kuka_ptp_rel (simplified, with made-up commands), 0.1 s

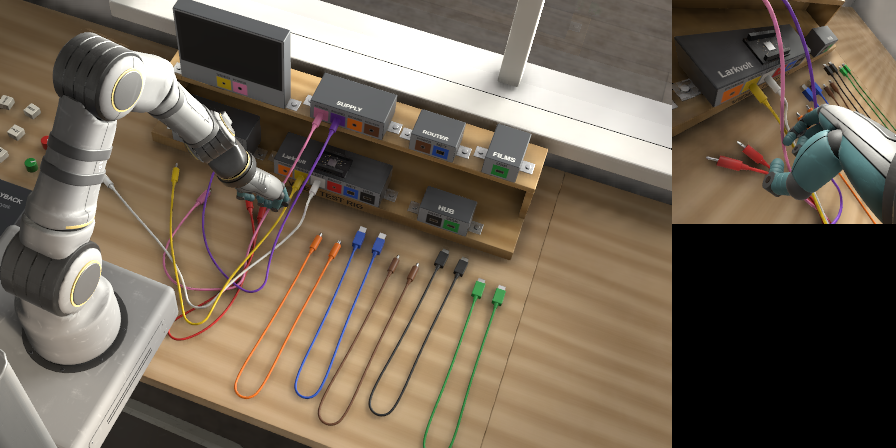R joints 3 31 -8 124 -59 20 126, 428 -114 836, 6 22 -97, 22 -95 -21, 11, tips 14 23 90, 14 57 92, 5 36 62. Torso joints 579. Base. Camera -401 -547 2160, 53 19 -83, 39 -92 4

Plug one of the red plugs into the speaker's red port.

PTP_REL {A1 -0.15, A2 0.16, A3 -0.20, A4 -0.01, A5 -0.19, A6 -0.17, A7 0.25}
GRIP(11.3)
